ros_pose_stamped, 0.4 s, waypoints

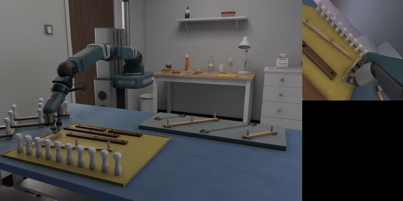R 81 -803 814, 0 0 -100, 1 -100 0, 0, tips 15 35 124, 16 55 125, 7 44 70. Base. Camera 713 -1551 1127, -32 92 -22, 95 32 -1
pose: {position: {x: 0.0808, y: -0.8033, z: 0.8142}, orientation: {x: 1.000, y: 0.004, z: 0.000, w: 0.001}}
gripper: {position: 0.0000}
thumb: {thumb_x: 0.0154, thumb_y: 0.0355, thumb_z: 0.1243}
index: {index_x: 0.0164, index_y: 0.0550, index_z: 0.1254}
middle: {middle_x: 0.0067, middle_y: 0.0441, middle_z: 0.0703}
base: {forward: 0.0000, left: 0.0000, turn_left: 0.000}

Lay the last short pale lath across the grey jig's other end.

pose: {position: {x: 0.0805, y: -0.8026, z: 0.8333}, orientation: {x: 1.000, y: 0.003, z: 0.000, w: 0.001}}
gripper: {position: 0.0005}
thumb: {thumb_x: 0.0159, thumb_y: 0.0385, thumb_z: 0.1235}
index: {index_x: 0.0169, index_y: 0.0520, index_z: 0.1242}
middle: {middle_x: 0.0067, middle_y: 0.0440, middle_z: 0.0690}
